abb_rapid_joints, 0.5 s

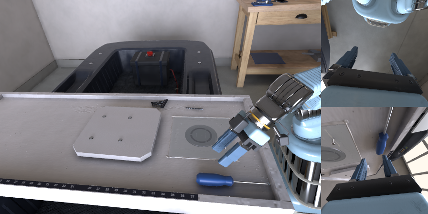R joints -5 34 -68 46 3 62 37, 536 -670 856, 22 -63 -75, 97 20 12, 46. L joints -69 22 -19 59 -6 115 49, 311 -32 961, 0 0 -100, 0 100 0, 94. Torso joints 241. Camera 925 -758 1298, -80 -14 -59, -13 99 -7
T_ROB_R: MoveAbsJ [-4.6,34.4,-67.8,46.0,3.0,62.1,36.7], vmax, fine, tool0;
T_ROB_R: g_MoveTo 45.9;
T_ROB_L: MoveAbsJ [-69.1,21.9,-18.6,59.4,-6.3,115.3,48.8], vmax, fine, tool0;
T_ROB_L: g_MoveTo 94.0;
Set_torso [241.1];

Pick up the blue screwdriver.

T_ROB_R: MoveAbsJ [5.3,46.1,-69.8,30.1,4.9,64.9,54.5], vmax, fine, tool0;
T_ROB_L: MoveAbsJ [-69.1,21.8,-18.6,59.5,-6.3,115.3,48.9], vmax, fine, tool0;
